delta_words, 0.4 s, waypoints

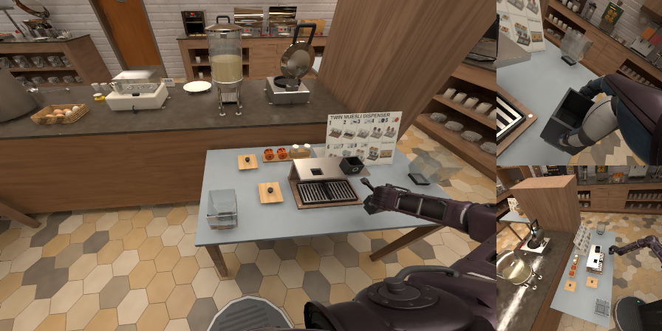R 523 572 359, 13 95 27, 95 -19 23, 60, tips 13 3 105, 19 77 106, 5 76 105, -8 35 47, -18 35 43. Base. Head -14 46. Camera 712, 0 72 70, 100 0 0

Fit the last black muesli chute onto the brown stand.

R left 48 up 18 near 16 ccw 19 close 15t504549486i499475498m500475495r500500500l500500500 B500500500 E501500
